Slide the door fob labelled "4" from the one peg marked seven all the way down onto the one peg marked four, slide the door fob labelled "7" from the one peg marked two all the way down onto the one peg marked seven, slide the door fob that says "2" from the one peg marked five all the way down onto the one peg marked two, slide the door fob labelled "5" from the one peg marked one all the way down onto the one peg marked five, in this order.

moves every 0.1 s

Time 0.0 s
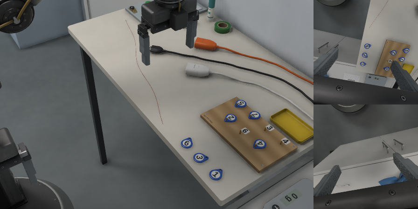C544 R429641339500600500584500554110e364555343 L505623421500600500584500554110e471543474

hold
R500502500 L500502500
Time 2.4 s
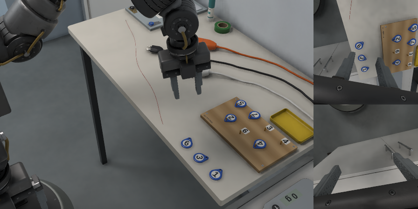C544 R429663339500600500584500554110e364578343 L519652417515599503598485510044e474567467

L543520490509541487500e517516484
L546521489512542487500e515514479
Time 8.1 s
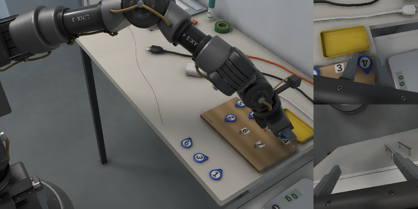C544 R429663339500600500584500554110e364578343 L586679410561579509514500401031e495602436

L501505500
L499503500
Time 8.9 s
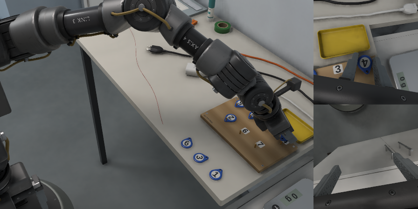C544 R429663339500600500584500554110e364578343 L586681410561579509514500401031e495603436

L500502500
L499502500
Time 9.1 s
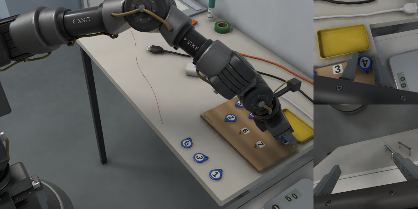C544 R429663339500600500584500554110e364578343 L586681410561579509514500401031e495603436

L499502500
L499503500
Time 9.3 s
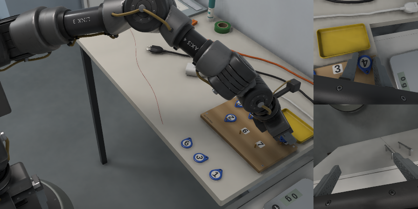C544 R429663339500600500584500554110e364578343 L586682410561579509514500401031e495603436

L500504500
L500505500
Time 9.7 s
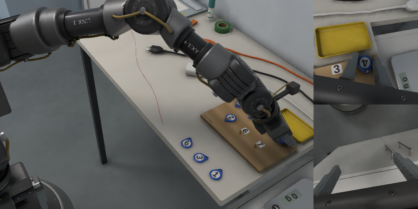C544 R429663339500600500584500554110e364578343 L586684410561579509514500401031e496604436

L499504500
L499503500
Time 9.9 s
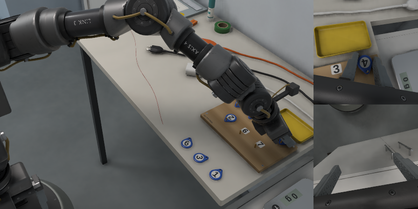C544 R429663339500600500584500554110e364578343 L586685410561579509514500401031e496605436

hold
L500500500
hold
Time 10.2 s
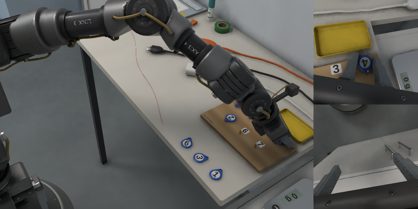C544 R429663339500600500584500554110e364578343 L586685410561579509514500401031e496605435

hold
L500499500500500500513
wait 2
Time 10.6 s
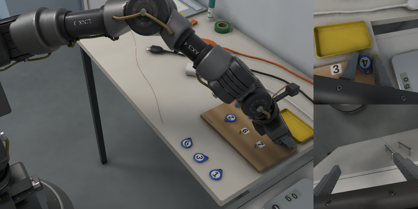C544 R429663339500600500584500554110e364578343 L586685410561579509514500401031e496605435

L499500500
hold
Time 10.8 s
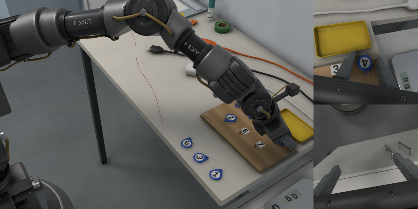C544 R429663339500600500584500554110e364578343 L586685410561579509514500401044e496605435

hold
L500499500
L500496500
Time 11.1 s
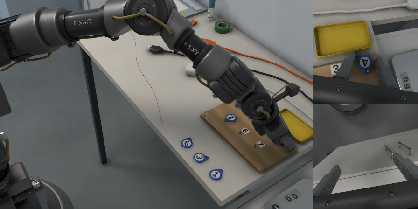C544 R429663339500600500584500554110e364578343 L586685410561579509514500401044e496605435

L500491500
L499486500
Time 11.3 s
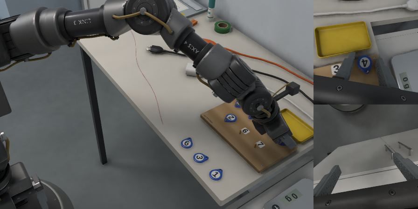C544 R429663339500600500584500554110e364578343 L586684410561579509514500401044e496604436

L499484501
L495487507
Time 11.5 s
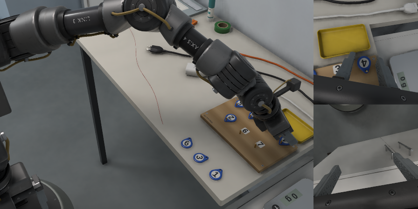C544 R429663339500600500584500554110e364578343 L586680410561579508514500401044e495602436

L491491515
L483495528
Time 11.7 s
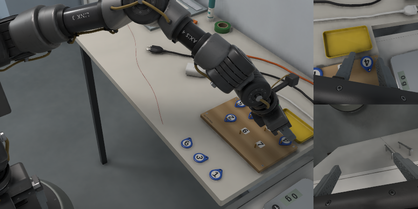C544 R429663339500600500584500554110e364578343 L584678413561579509514500401044e495599440

L477497537
L474499542
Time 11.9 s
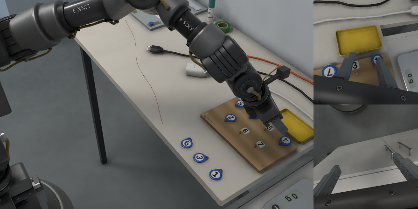C544 R429663339500600500584500554110e364578343 L580678420561579509514500401044e494595450

L475502541
L479506532
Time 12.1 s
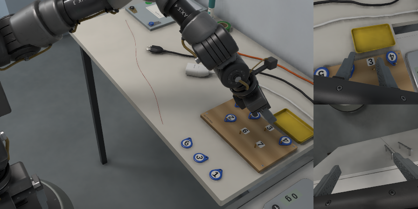C544 R429663339500600500584500554110e364578343 L575678429561579508514499401044e493593460

L486508521
L493510510
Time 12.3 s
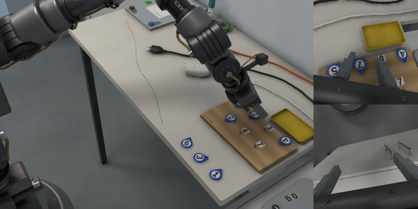C544 R429663339500600500584500554110e364578343 L571679433561579508514499401044e492593466

L497512504
L499512501
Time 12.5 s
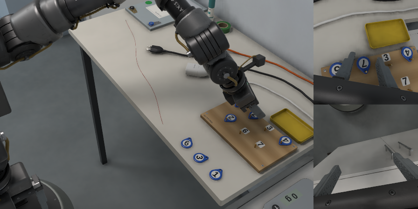C544 R429663339500600500584500554110e364578343 L571682434561579509514500401044e493594467

L500509500
L500506500
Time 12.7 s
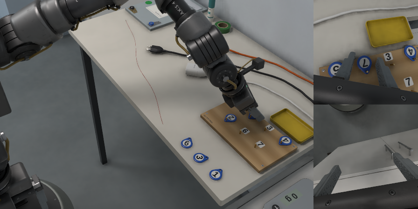C544 R429663339500600500584500554110e364578343 L571684435561579509514500401044e493595467

L500504500
hold
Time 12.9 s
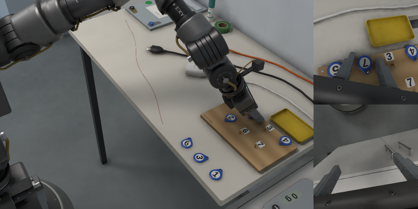C544 R429663339500600500584500554110e364578343 L571685435561579509514500401044e494596467

hold
L500500500500500500460
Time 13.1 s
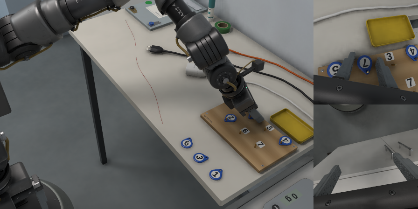C544 R429663339500600500584500554110e364578343 L571685435561579509514500401044e494596467

L500500500500500500460
L500500500500500500460
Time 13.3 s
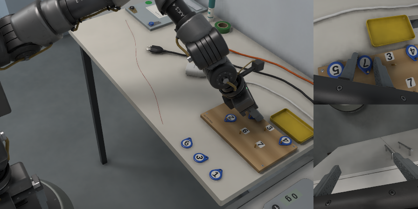C544 R429663339500600500584500554110e364578343 L571685435561579509514500401031e494596466

L500500500500500500467
L500499500
L500497500
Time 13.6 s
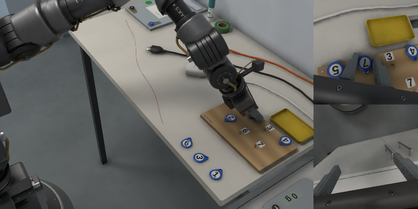C544 R429663339500600500584500554110e364578343 L571685435561579509514500401031e494596466

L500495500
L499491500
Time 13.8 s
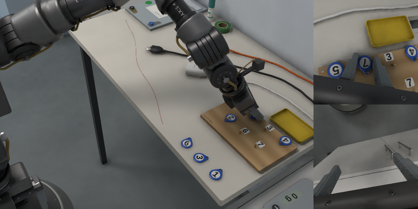C544 R429663339500600500584500554110e364578343 L571684435561579509514500401031e493596466

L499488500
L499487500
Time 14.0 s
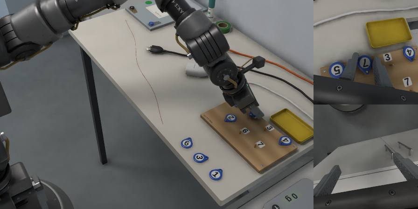C544 R429663339500600500584500554110e364578343 L571682435561579509514500401031e493594467

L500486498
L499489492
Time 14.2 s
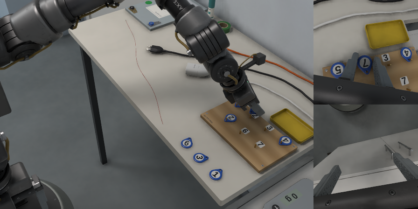C544 R429663339500600500584500554110e364578343 L571679434561579509514500401032e492593467

L499491483
L497494470
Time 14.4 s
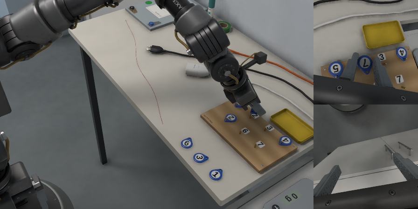C544 R429663339500600500584500554110e364578343 L570677431561579509514500401031e492592464

L496497460
L496500454
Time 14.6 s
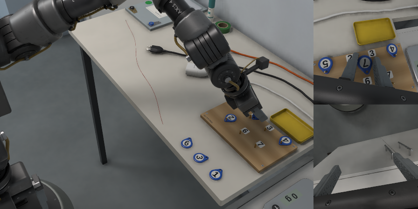C544 R429663339500600500584500554110e364578343 L570677424561579509515500401031e492591457

L496503455
L497505464
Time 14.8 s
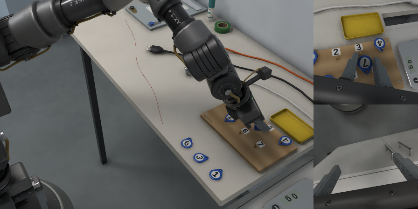C544 R429663339500600500584500554110e364578343 L569677414561579509515500401031e492591448

L497506476
L498506488
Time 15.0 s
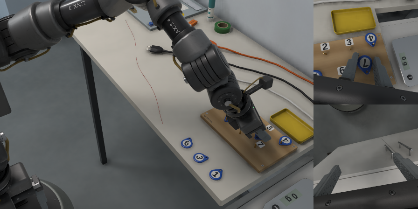C544 R429663339500600500584500554110e364578343 L569679408561579509515500401031e492592443

L500506496
L500505500
